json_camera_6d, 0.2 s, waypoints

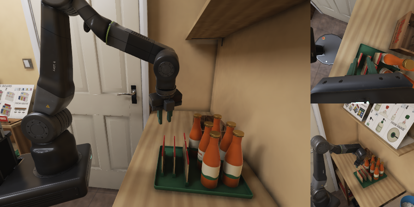R 37 64 558, 1 81 59, 95 -20 26, 27. Base. Camera 414, -1 -96 -29
{"arm": {"position": [0.037, 0.064, 0.558], "rotation": [-0.326, -0.551, 0.769, 0.945, -0.201, 0.257], "gripper": 0.027}, "base": [0.000, 0.000, 0.000]}

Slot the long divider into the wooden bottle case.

{"arm": {"position": [0.064, 0.092, 0.519], "rotation": [-0.166, -0.592, 0.789, 0.985, -0.137, 0.105], "gripper": 0.027}, "base": [0.000, 0.000, 0.000]}
